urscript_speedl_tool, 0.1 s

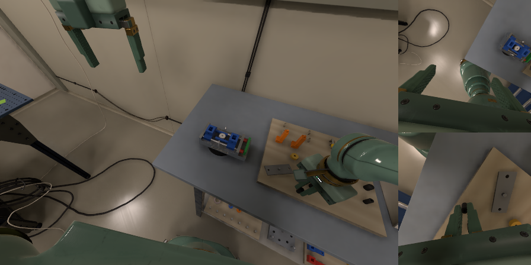R 317 453 137, 0 100 0, -32 0 95, 12. L -186 156 324, 0 100 0, 98 0 -19, 110. Base. Camera 514, 0 78 62, 100 0 0

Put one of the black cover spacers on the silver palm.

speedl(in_tool([-0.002, 0.003, -0.008, 0.00, 0.00, 0.00]), a=5) # right
rq_move(255) # right
speedl(in_tool([0.000, 0.000, 0.000, 0.00, 0.00, 0.00]), a=5) # left
rq_move(0) # left
set_base([0.000, 0.000, 0.00])
